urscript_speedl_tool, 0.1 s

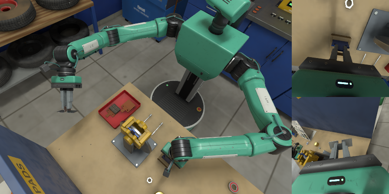R -269 615 303, 4 54 -84, -95 29 15, 14. L 194 823 137, 0 100 0, -74 0 68, 17. Base. Camera 909, 8 86 51, 100 -9 0

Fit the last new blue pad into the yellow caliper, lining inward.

speedl(in_tool([0.000, 0.000, 0.000, 0.00, 0.00, 0.00]), a=5) # right
rq_move(255) # right
speedl(in_tool([0.001, 0.002, -0.080, 0.00, 0.00, 0.00]), a=5) # left
rq_move(254) # left
set_base([0.000, 0.000, 0.00])
